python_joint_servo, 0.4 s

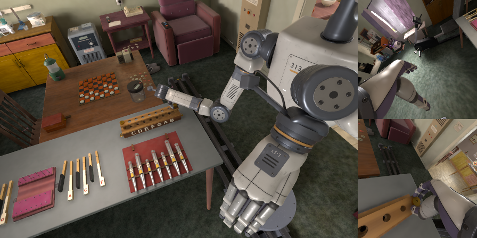R joints 16 8 66 85 -49 -100 90, 204 -629 911, 0 -1 -100, -96 -29 0, 23, tips 15 29 124, 24 66 125, 6 67 125, -9 42 57, -22 40 51. L joints 105 30 -72 97 72 -98 63, 573 87 1416, 0 0 -100, -100 0 0, 96, tips 15 12 123, 21 -106 124, 4 -106 125, -13 -107 122, -28 -104 102. Torso joints 897. Base. Camera 748 147 1816, -40 -55 -74, -74 67 -10
right.servo_j([0.285, 0.138, 1.147, 1.476, -0.861, -1.744, 1.574])
right.gripper.move(0.023)
right.move_thumb(0.015, 0.029, 0.124)
right.move_index(0.024, 0.066, 0.125)
right.move_middle(0.006, 0.067, 0.125)
right.move_ring(-0.009, 0.042, 0.057)
right.move_little(-0.022, 0.040, 0.051)
left.servo_j([1.832, 0.518, -1.259, 1.692, 1.251, -1.716, 1.098])
left.gripper.move(0.096)
left.move_thumb(0.015, 0.012, 0.123)
left.move_index(0.021, -0.106, 0.124)
left.move_middle(0.004, -0.106, 0.125)
left.move_ring(-0.013, -0.107, 0.122)
left.move_little(-0.028, -0.104, 0.102)
torso.move(0.897)
base.move(0.000, 0.000, 0.000)

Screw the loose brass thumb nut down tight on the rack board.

right.servo_j([-0.018, 0.049, 1.030, 1.743, -0.512, -1.438, 1.030])
right.gripper.move(0.037)
right.move_thumb(0.015, 0.021, 0.124)
right.move_index(0.024, 0.072, 0.125)
right.move_middle(0.006, 0.073, 0.125)
right.move_ring(-0.010, 0.041, 0.063)
right.move_little(-0.021, 0.039, 0.058)
left.servo_j([1.833, 0.516, -1.259, 1.691, 1.252, -1.718, 1.099])
